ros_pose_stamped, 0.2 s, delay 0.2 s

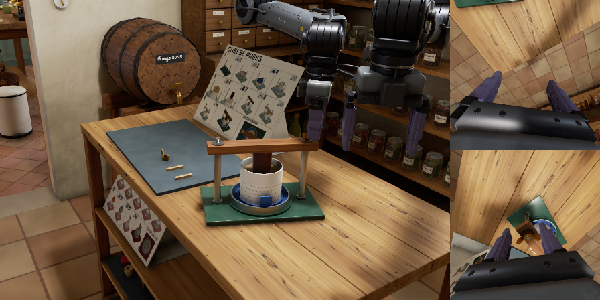R 188 88 1021, 0 0 -100, 90 44 0, 58. L 379 319 1110, 0 0 -100, -57 82 0, 94. Base. Camera 1065 595 1399, -68 -61 -40, -67 74 1
right_pose: {position: {x: 0.1883, y: 0.0876, z: 1.0210}, orientation: {x: -0.531, y: -0.847, z: 0.001, w: 0.000}}
right_gripper: {position: 0.0578}
left_pose: {position: {x: 0.3790, y: 0.3187, z: 1.1104}, orientation: {x: -0.297, y: 0.955, z: -0.002, w: 0.000}}
left_gripper: {position: 0.0940}
base: {forward: 0.0000, left: 0.0000, turn_left: 0.000}

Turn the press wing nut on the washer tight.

right_pose: {position: {x: 0.1995, y: 0.0726, z: 1.0185}, orientation: {x: -0.531, y: -0.848, z: 0.000, w: -0.001}}
left_pose: {position: {x: 0.3791, y: 0.3190, z: 1.1105}, orientation: {x: -0.297, y: 0.955, z: -0.002, w: 0.000}}
base: {forward: 0.0000, left: 0.0001, turn_left: 0.000}
